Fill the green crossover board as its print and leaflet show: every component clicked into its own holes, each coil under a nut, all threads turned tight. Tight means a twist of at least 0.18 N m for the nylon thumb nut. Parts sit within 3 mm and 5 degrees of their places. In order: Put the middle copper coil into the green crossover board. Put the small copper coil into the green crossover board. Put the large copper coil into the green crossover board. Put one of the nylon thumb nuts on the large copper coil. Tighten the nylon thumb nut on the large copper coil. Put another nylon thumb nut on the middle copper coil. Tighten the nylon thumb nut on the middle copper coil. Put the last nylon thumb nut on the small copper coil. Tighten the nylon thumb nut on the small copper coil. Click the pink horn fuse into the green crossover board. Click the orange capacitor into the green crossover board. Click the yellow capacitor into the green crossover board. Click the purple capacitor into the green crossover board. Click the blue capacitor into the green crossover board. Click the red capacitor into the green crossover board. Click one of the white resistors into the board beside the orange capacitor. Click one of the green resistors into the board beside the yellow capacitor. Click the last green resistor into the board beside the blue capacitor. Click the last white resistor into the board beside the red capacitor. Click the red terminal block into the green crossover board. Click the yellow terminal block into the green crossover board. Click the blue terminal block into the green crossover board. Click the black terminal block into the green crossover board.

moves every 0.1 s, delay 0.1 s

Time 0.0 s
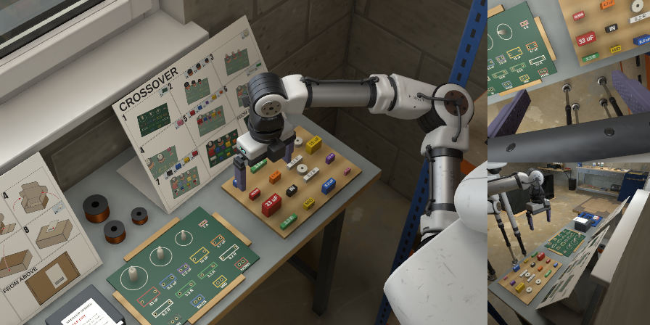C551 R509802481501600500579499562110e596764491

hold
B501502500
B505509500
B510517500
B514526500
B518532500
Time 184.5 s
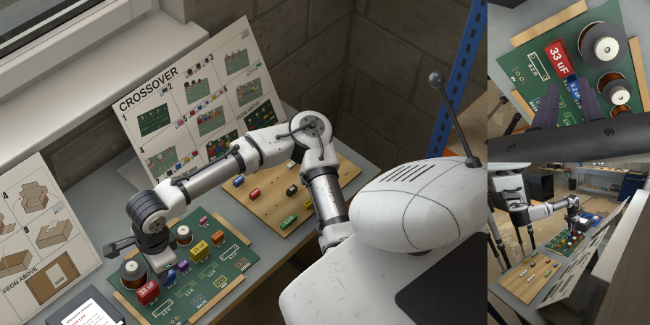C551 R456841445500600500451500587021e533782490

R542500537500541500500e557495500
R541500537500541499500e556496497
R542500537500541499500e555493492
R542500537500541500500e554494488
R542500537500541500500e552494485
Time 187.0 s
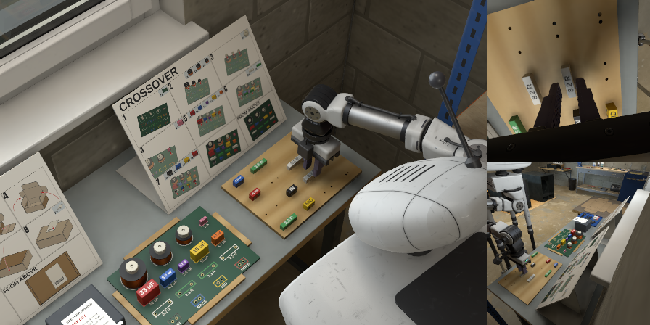C551 R539847518500600500570500429021e610776464

R499505499
R499511499
R499514499
R500512500
hold
hold
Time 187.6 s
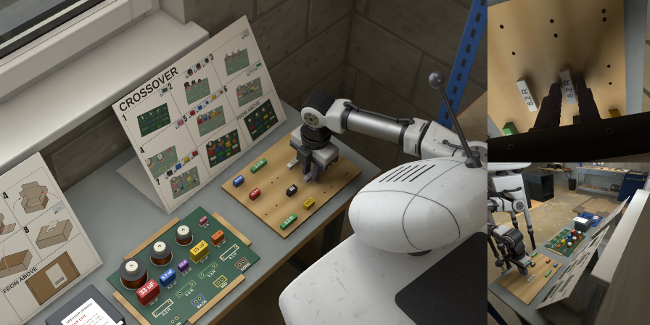C551 R539852518500600500571500429021e610778465

R500500500
R500500500500500500479
hold
hold
hold
hold
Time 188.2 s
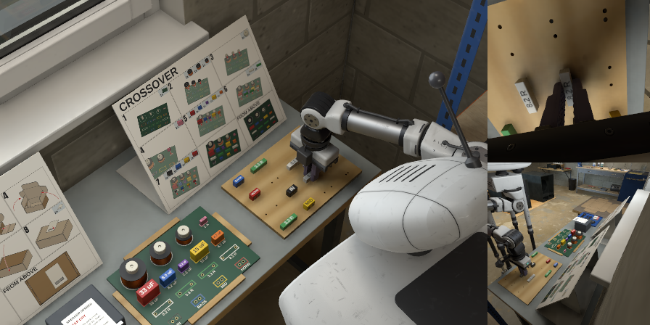C551 R539853518500600500571500429011e610779465

hold
R500495500
R500485500e498489498
R496480495
R487482487
R477488476
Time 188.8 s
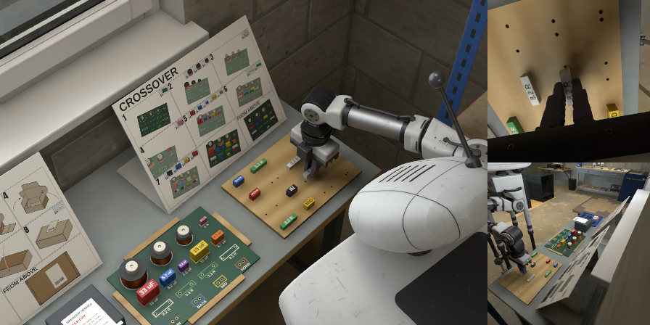C551 R539849518500600500570500429011e610775464

R468495466e491490505
R463499460e487490508
R461500458e484491510
R461500457e485503514
R462500458e482512519
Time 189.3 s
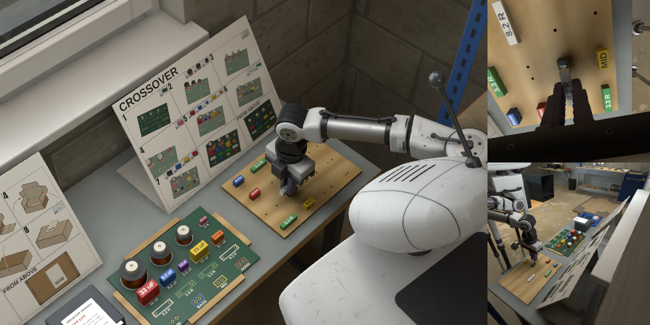C551 R522845500501600501571500429011e604770467

R461500458
R461500458
R462500458
R463500459e462493518
R467501464e463492515
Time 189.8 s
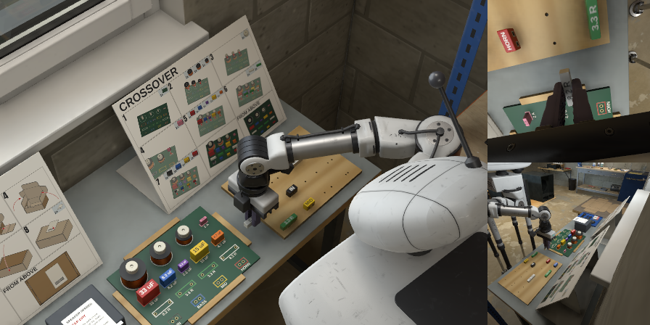C551 R502844478501600501571500429011e590772478

R475503472e470496511
R484508483e479501508
R493514493
R498515499
R500511500
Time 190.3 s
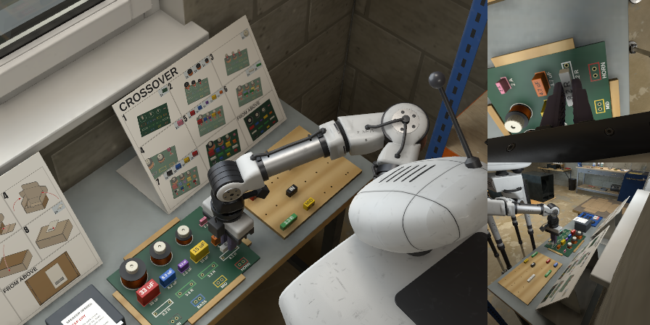C551 R490848465501600501571500429011e576771483

R500506500
hold
hold
hold
R500501500
R501503499
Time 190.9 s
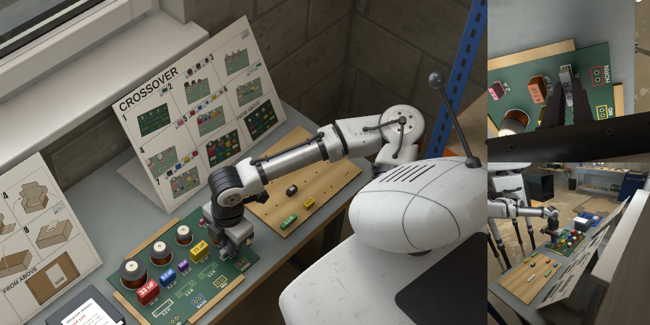C551 R490851465501600501571500429011e576772484

R501505499
R500506500
R499508500
R500511500
R500512500
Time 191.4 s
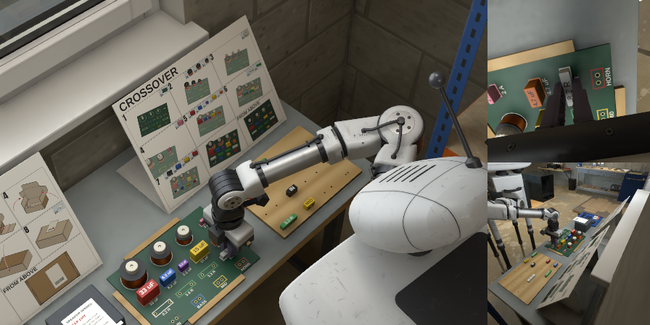C551 R490853465501600501571500429011e575774485

R500514500
R500511500
R500507500
R500502500
R500498500
